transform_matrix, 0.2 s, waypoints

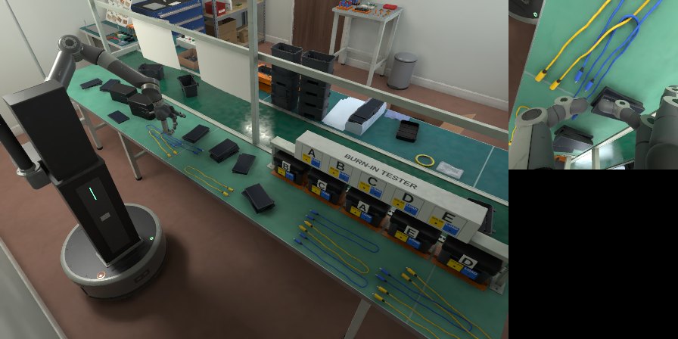R -108 -533 839, -18 -17 -97, 58 -82 4, 16, tips 0 -21 158, 30 122 160, 0 19 160, -30 122 160. Base. Camera -1457 210 1868, 51 -53 -68, -73 -68 -3
matrix: 0.799 0.575 -0.176 -0.108 0.552 -0.817 -0.167 -0.533 -0.240 0.037 -0.970 0.839; gripper: 0.016; thumb: 0.000 -0.021 0.158; index: 0.030 0.122 0.160; middle: 0.000 0.019 0.160; ring: -0.030 0.122 0.160
base: 0.000 0.000 0.000

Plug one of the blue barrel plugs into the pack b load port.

matrix: 0.789 0.590 -0.173 -0.095 0.566 -0.807 -0.170 -0.534 -0.240 0.036 -0.970 0.819; index: 0.030 0.126 0.156; middle: 0.000 0.019 0.161; ring: -0.030 0.126 0.156
